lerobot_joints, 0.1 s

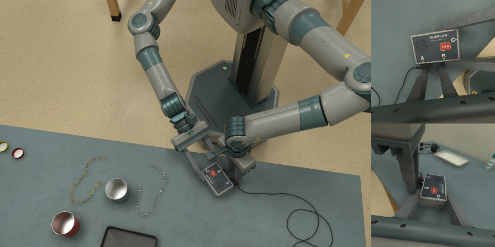R joints 73 -20 -93 63 -88 25 -20, 505 499 22, -3 88 -47, 100 4 0, 65. L joints -23 115 1 118 93 -63 37, 439 544 20, 0 13 -99, 5 -99 -13, 30. Torso joints 633. Camera 751 792 1089, -22 -41 -88, -86 51 -2
{"right_j1.pos": 72.6, "right_j2.pos": -20.2, "right_j3.pos": -92.6, "right_j4.pos": 62.6, "right_j5.pos": -88.3, "right_j6.pos": 24.7, "right_j7.pos": -20.4, "right_grip.pos": 51, "left_j1.pos": -23.2, "left_j2.pos": 114.6, "left_j3.pos": 0.6, "left_j4.pos": 118.5, "left_j5.pos": 93.1, "left_j6.pos": -62.6, "left_j7.pos": 37.1, "left_grip.pos": 24, "t1.pos": 633.3}

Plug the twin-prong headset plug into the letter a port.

{"right_j1.pos": 71.6, "right_j2.pos": -20.4, "right_j3.pos": -91.2, "right_j4.pos": 62.3, "right_j5.pos": -85.3, "right_j6.pos": 26.8, "right_j7.pos": -25.6, "right_grip.pos": 43, "left_j1.pos": -23.5, "left_j2.pos": 114.4, "left_j3.pos": 1.2, "left_j4.pos": 117.9, "left_j5.pos": 92.8, "left_j6.pos": -61.9, "left_j7.pos": 36.7, "left_grip.pos": 23, "t1.pos": 633.2}
